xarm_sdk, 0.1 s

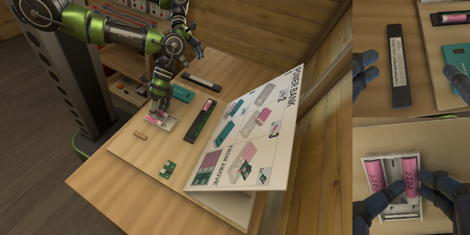R 460 -84 47, 1 1 -100, -1 100 1, 14, tips 0 -16 145, 12 16 146, -12 16 146. L 457 190 120, 69 -14 -71, -21 -98 0, 80, tips 0 49 145, 12 -48 146, -12 -48 147. Base. Camera 695 -467 555, -25 58 -77, 87 48 8
right.set_servo_cartesian([460.0, -84.4, 46.7, 179.7, 0.3, -179.4])
right.set_gripper_position(98)
right.move_thumb(0.0, -15.7, 144.8)
right.move_index(11.5, 15.5, 146.4)
right.move_middle(-11.5, 16.2, 146.2)
left.set_servo_cartesian([456.9, 190.0, 119.7, -179.9, -45.0, -12.0])
left.set_gripper_position(542)
left.move_thumb(0.0, 49.4, 145.4)
left.move_index(11.5, -48.1, 146.5)
left.move_middle(-11.5, -48.2, 146.8)
base.move(0.0, 0.0, 0.0)

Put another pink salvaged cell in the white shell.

right.set_servo_cartesian([462.8, -82.0, 63.5, 179.7, 0.3, -177.4])
right.set_gripper_position(107)
right.move_thumb(0.0, -16.1, 144.8)
right.move_index(11.5, 16.7, 146.5)
right.move_middle(-11.5, 16.8, 146.1)
left.set_servo_cartesian([457.0, 190.0, 119.6, -179.9, -45.0, -12.0])
left.set_gripper_position(540)
left.move_thumb(0.0, 49.1, 145.4)
left.move_index(11.5, -48.2, 146.4)
left.move_middle(-11.5, -47.8, 146.8)
